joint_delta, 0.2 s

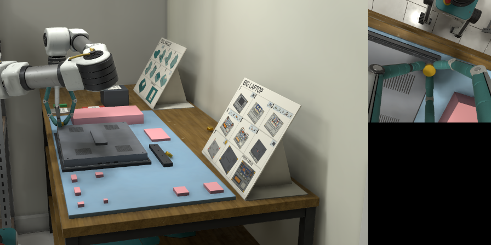R joints 114 37 -78 135 -73 97 -161, 328 -73 60, -1 0 -100, 17 98 0, 18, tips 0 -15 199, 13 7 199, -14 8 199. Torso joints 162. Base. Camera 228 -1886 553, 28 92 -27, 96 -29 1

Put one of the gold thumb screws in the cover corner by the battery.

R527509472504501477736485t500507498i489495496m508496497 B500500500
